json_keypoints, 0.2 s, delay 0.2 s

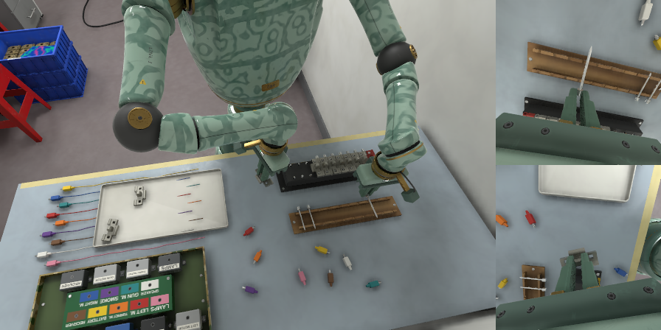R 362 -130 103, 1 -15 -99, -100 -4 0, 11. L 530 107 89, 0 0 -100, -27 -96 0, 8. Base. Camera 699 -335 769, -48 23 -84, 43 90 0
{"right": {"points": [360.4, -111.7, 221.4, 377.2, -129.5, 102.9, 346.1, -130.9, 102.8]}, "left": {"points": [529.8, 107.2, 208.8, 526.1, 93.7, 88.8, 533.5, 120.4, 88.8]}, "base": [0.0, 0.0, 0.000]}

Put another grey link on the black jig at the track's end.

{"right": {"points": [375.2, -0.7, 221.0, 382.5, -20.7, 102.4, 362.9, -15.7, 102.1]}, "left": {"points": [529.6, 107.3, 208.8, 527.1, 97.4, 88.8, 532.4, 116.7, 88.8]}, "base": [0.1, 0.0, 0.000]}
